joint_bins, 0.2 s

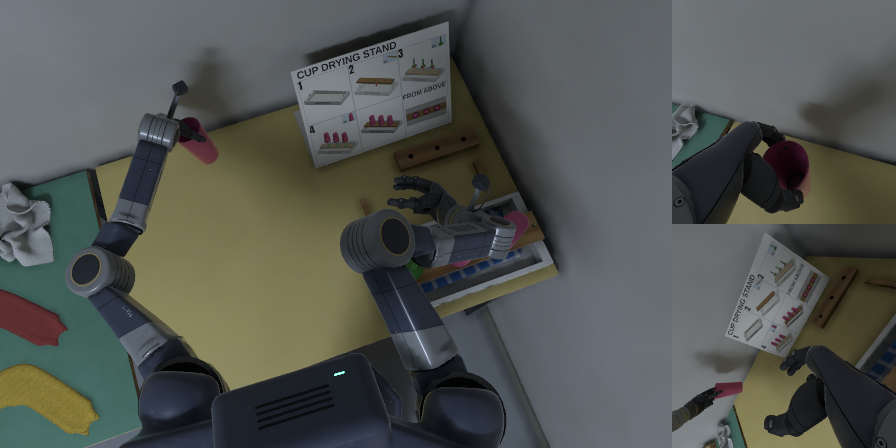R joints -25 106 123 101 -52 -93 -16, 529 -129 1103, 12 98 -17, 75 -20 -63, 68, tips 15 5 125, 24 88 126, 6 88 125, -10 40 66, -21 39 60. L joints 42 79 -81 51 60 -65 83, 692 373 1014, 21 -39 -89, -45 -85 26, 62, tips 15 -7 124, 24 -84 125, 6 -84 125, -9 -41 57, -21 -40 52. Torso joints 660. Base. Camera 105 -23 2173, 31 2 -95, 5 -100 0

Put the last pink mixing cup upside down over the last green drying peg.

128 128 128 128 128 128 128 182 128 128 128 128 128 128 128 128 128 128 128 128 128 128 128 125 127 142 134 153 101 143 126 129 127 128 128 128 128 128 128 128 127 127 128 128 128 128 128 128 128 128
